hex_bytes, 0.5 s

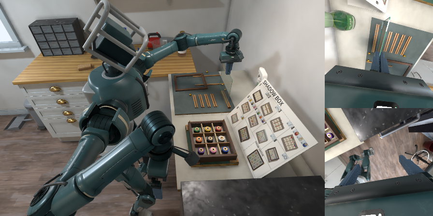R -26 525 290, 0 100 1, -17 1 -99, 110. L 349 604 963, 2 100 0, -100 2 -1, 1. Base. Camera 834, -3 67 74, 100 5 0

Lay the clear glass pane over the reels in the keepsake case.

7FB7FB8058007F3800000800800800800800800FEF1D07F2800
